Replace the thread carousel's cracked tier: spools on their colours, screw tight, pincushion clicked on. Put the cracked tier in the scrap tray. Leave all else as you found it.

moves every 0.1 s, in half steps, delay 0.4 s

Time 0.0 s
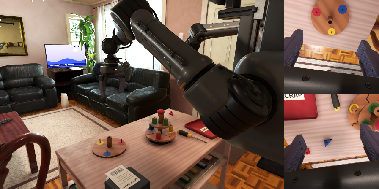C516 R565554502500600500427500431094e639475489 L463556455500600500427500431094e490482384

hold
R500498500 L500498500
R500492500e500492500 L500492500e500492500
R500484500e500482500 L500484500e500482500
R499476502e500474500 L500476500e500474500
R500470500e499468502 L500468500e500468500
R500462500e500462500 L500460500e500462500
R500454500e500458500 L500456500e502460501
R500448500e499456497 L500450500e505456503
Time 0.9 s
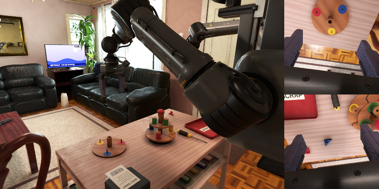C516 R565552502500600500427500431094e639473489 L463554455500600500427500431094e490480384

R500452500e499456497 L500452500e504456502
R500460500e500460500 L500458500e500460500
R500462500e500462500 L500462500e499462502
R500460500e500462500 L500462500e500462500
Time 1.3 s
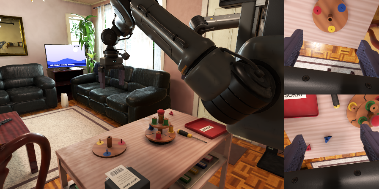C516 R565544502500600500427500431094e639465489 L463546455500600500427500431094e490472384

R500462500e500462500 L500464500e500462500
R500466500e500462500 L500464500e500462500
R500462500e500462500 L500460500e500462500
R500460500e500462500 L500460500e499462502
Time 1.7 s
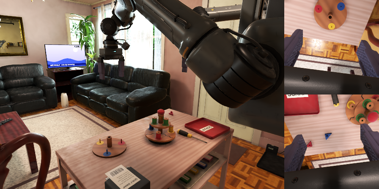C516 R565534502500600500427500431094e639456489 L463535455500600500427500431094e491462384

R500462500e500462500 L499462502e499462502
R500464500e500462500 L500464500e500462500
R500464500e500462500 L500464500e500462500
R500462500e500462500 L500464500e500462500
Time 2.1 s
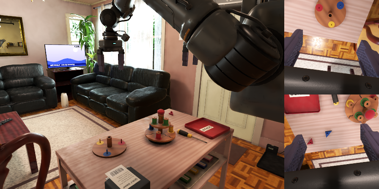C516 R565525502500600500427500431094e639447489 L463527455500600500427500431094e491454384

R500462500e500462500 L500462500e500462500
R500464500e499462502 L500462500e500462500
R500460500e500460500 L500460500e500460500
R500460500e500460500 L500460500e500460500
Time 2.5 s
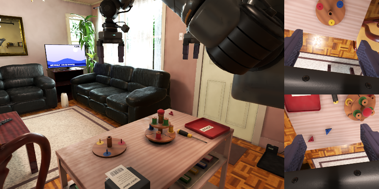C516 R565517502500600500427500431094e639439489 L463518455500600500427500431094e491445384

R500460500e500460500 L500460500e500460500
R500460500e500460500 L500460500e500460500
R500462500e500462500 L500462500e500462500
R500462500e500462500 L500462500e500462500
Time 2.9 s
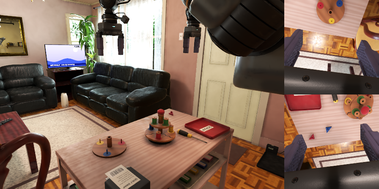C516 R565508502500600500427500431094e639430489 L463510455500600500427500431094e491437384

R500462500e500462500 L500462500e500462500
R500462500e500462500 L500462500e500462500
R500462500e500462500 L500462500e500462500
R500462500e500462500 L500462500e500462500
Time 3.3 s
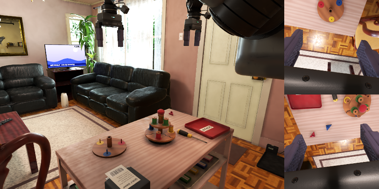C516 R565499502500600500427500431094e639421489 L463501455500600500427500431094e491428384

R500462500e500462500 L500462500e500462500
R500464500e499462502 L500464500e500462500
R500464500e501462503 L500464500e497462501
R500466500e501462503 L500466500e496462500
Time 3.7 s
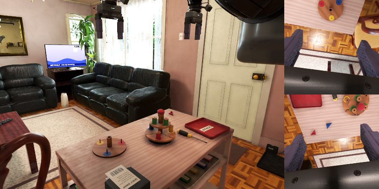C516 R565491502500600500427500431094e639413489 L463492455500600500427500431094e491419384

R500472500e500466504 L500472500e495466497
R500482500e499476502 L500482500e496476498
R500490500e500488500 L500490500e500488500
hold
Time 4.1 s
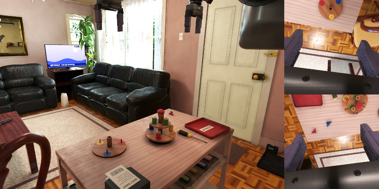C516 R565482502500600500427500431094e639404489 L463484455500600500427500431094e491411384

hold
hold
hold
B505499500
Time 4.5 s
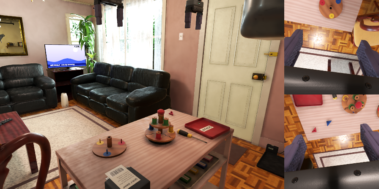C516 R565478502500600500427500431094e638399490 L463480455500600500427500431094e490405384

B517497500
B531494500
B543492500
B551490500
B556490500
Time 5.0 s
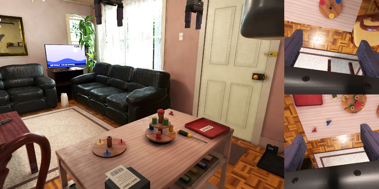C516 R565478503500600500427500431094e638399490 L463480455500600500427500431094e490405384

B558489500
B556490500
B550491500
B542492500
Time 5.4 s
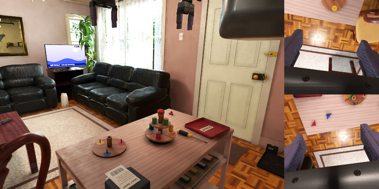C516 R555478518500600500427500431094e629399505 L453480470500600500427500431094e480405399

B531494500
B518497499
hold
hold
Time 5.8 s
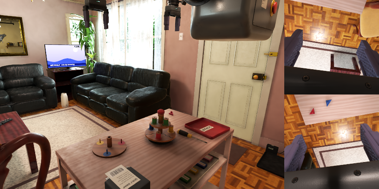C516 R541478539500600500427500431094e615399526 L439479492500600500427500431094e467405420

hold
hold
hold
R503496495500492500460 L507496499500508500469
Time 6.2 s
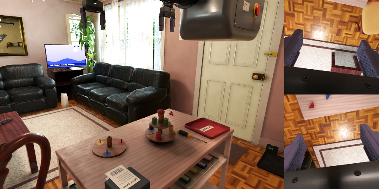C516 R536478547500600500427500432094e610399534 L434479500500600500427500431094e461405429

R507496490500480500460 L516494499500520500500
R514512480500464500460 L532510497500536500500
R518536471500448500500 L546532495500550500500
R522562462500436500463e519516511 L559554492500564500500
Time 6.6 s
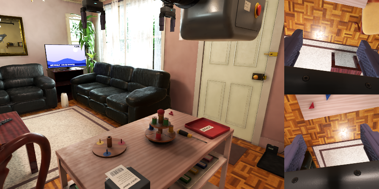C516 R537478547500600500427500432094e610399534 L434480499500600500427500431094e462405428

R524582458500428500500e516524518 L565570493500574500500
R527590457500424500500e511542534 L568580492500576500500e478522494
R527588457500424500500e507550536 L568580492500576500500
R527588457498424499500e500554538 L568578492501576498500
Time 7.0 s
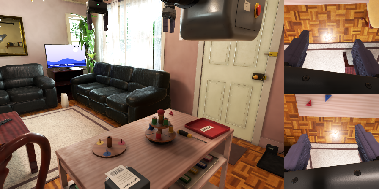C516 R539481543500600500448500415070e613400534 L441482499500600500412500453067e461404425

R525588456498424499500e495554535 L567578494501576498500
R525590456500424500500e490558535 L565580493500576500500
R527588457500422500500e485560533 L566580491500576500500
R527588457500422500500e481564531 L568578492500576500500e504528535
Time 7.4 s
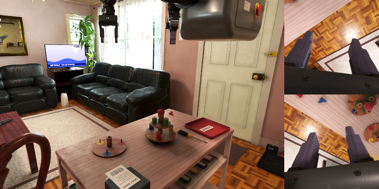C516 R545500533500600500503500400047e616408540 L456499497499600500400499509063e457407424

R527588457499424502500e477562527 L568578492500576500500e498544539
R527588457499424502500e475570526 L568578492500576500500e507542543
R525588456500424500500e469574523 L567580494500576500500e521532550
R525590456500424500500e471586520 L567580494500576500500
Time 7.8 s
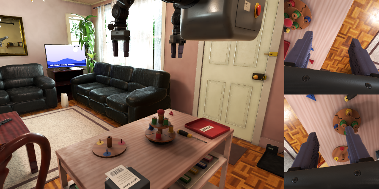C516 R551520523500600500558500419047e613421548 L471517495500600500423500563063e458411429

R527590457500424500500e472584513 L568578492501576498500e519550549
R527588457500424500500e476590509 L566578491501576498500e520554547
R525588456500422500500e485598504 L567578494500576500500e535548552
R527588457500422500500e490598498 L567580494500576500500e542556552
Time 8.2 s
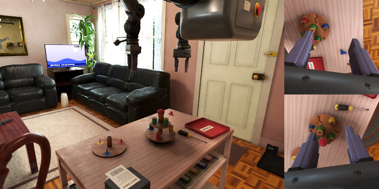C516 R556540514500600500594500465047e607436554 L486535493500600500471500596063e460419440

R527588457499424502500e500600491 L568580492500576500500e524578544
R523588460499432502500e503590488 L566578491502576501500e510600531
R520588467500444500500e508584484 L568578492503576499500e510608522
R512588479500460500500e516576481 L560574495500568500500e514606517
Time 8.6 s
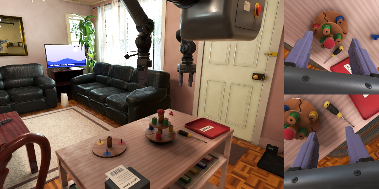C516 R562560504500600500597500523047e601457556 L501552492500600500529500596063e467430451

R509588486499476502500 L551568495500558500500e519598511
R504588495 L535552496500540500500e509576500
R501588498500496500500 L519532498500524500500e505548498
R497588501e514556475 L507514499e501522498
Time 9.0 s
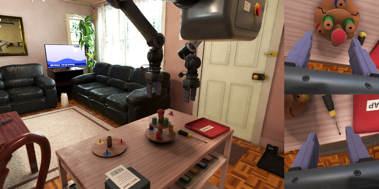C516 R567580496501600500573500568047e601478553 L516570490500600500577500563063e471450459

R498586499499500502500e519556474 L503502499502502501500
R502572501
R498554499 L500500500500500500500
R499532502 L499500502
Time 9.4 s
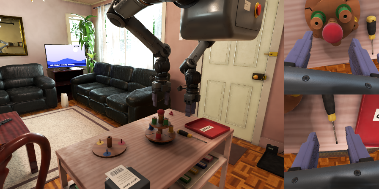C516 R568600494501600500565500576047e602490549 L524582489500600499594500535063e474467460

R500512500
R500502500
hold
hold
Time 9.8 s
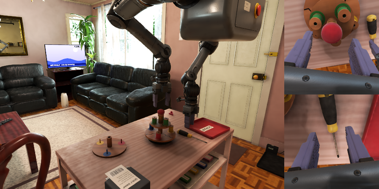C516 R568616494500600500565500576047e604500544 L525582489500600500594500534063e474468460

hold
R502512501 L501512498
R503526499500502500500 L502526496e497532492
R502544496 L502542496e499550488
R501556498 L501552498e502558486
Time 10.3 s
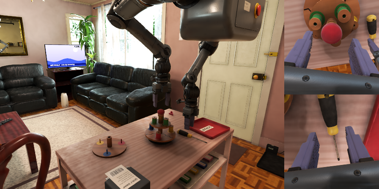C516 R568618494500600500565500576047e603501544 L525582489500600500594500534063e474468460

R500552500 L500546500e502550486
R500540500e498524481 L500530500e501534489
R498522499e509520486
R500508500e514510493 L500502500
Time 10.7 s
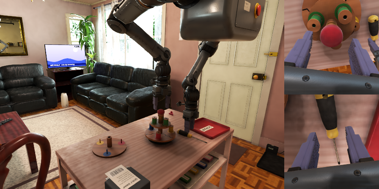C516 R569624494500600500565500576047e602504542 L525588489500600500594500534063e474475458

Re510504498
hold
hold
R500500500500500500471 L500500500500500500471
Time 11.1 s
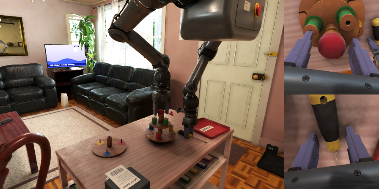C516 R568633493500600500565500576047e602509538 L525595489500600500594500534063e474482456

hold
hold
hold
hold
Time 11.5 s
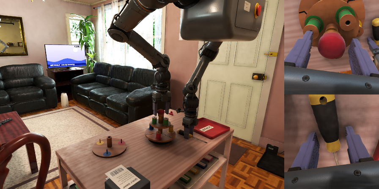C516 R569633494500600500565500576047e603509538 L525595489500600500594500534063e474482456

hold
R500498500500500500490 L500500500500500500490
R500492500500500500490 L500496500500500500490
R500482500 L500490500500500500490
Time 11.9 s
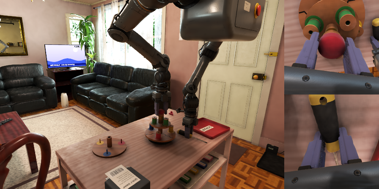C516 R569633494500600500565500576027e603509538 L525595489500600500594500534041e474483456

R500468500 L500484500
R500456500 L499486502
R499450502 L499486502
R499452502 L500486500
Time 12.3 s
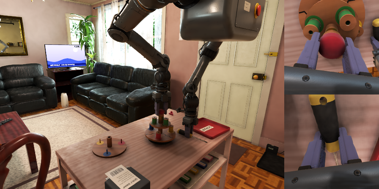C516 R569632494500600500565500576027e603509538 L525595489500600500594500534041e474482456

R500464500 L501492498
R500478500
R500490500
hold
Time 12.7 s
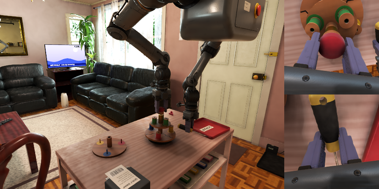C516 R568622494500600500566500576027e606505541 L525591489500600500594500534041e473480456

hold
L500492500
L500484500
L502482492500504500500
